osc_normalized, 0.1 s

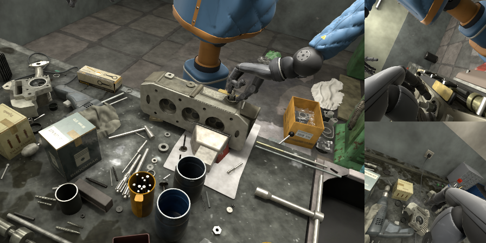R 524 79 366, 0 0 -100, 100 0 0, 96, tips 17 -13 122, 29 106 123, 6 107 125, -18 107 121. L 215 426 179, 43 -10 -90, -20 96 -20, 11, tips 16 -27 123, 25 -66 125, 6 -44 75, -13 -40 67. Camera 712 892 647, -42 -61 -68, -87 49 9

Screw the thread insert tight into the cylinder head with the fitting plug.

[0.000, 0.000, 0.000, 0.000, 0.000, 0.000, -1.00, 0.000, 0.000, 0.000, 0.000, 0.000, 0.000, 0.000, 0.000, 0.000, 0.000, 0.000, 0.000, 0.004, -0.003, 0.004, 0.005, 0.000, 0.134, 0.76, 0.000, 0.000, 0.000, 0.000, 0.000, 0.000, 0.000, 0.000, 0.000, 0.000, 0.000, 0.000]
